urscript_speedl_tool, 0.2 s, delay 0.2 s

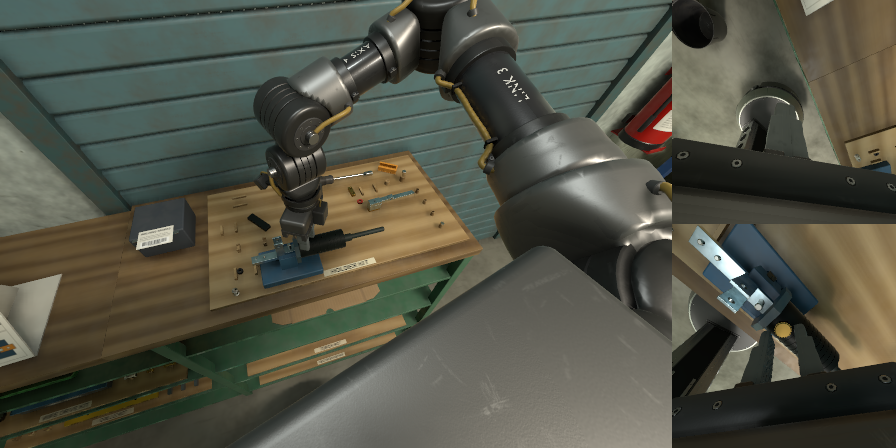R -62 485 340, 0 100 0, 24 0 97, 24. L -499 401 74, 0 100 0, 36 0 93, 0. Base. Head -30 52. Camera 593, 0 79 62, 100 0 0

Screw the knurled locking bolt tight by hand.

speedl(in_tool([0.001, 0.004, -0.004, 0.00, 0.00, -0.60]), a=5) # right
rq_move(199) # right
speedl(in_tool([0.000, 0.000, 0.000, 0.00, 0.00, 0.00]), a=5) # left
rq_move(254) # left
set_base([0.000, 0.000, 0.00])
set_head([0.00, 0.00])
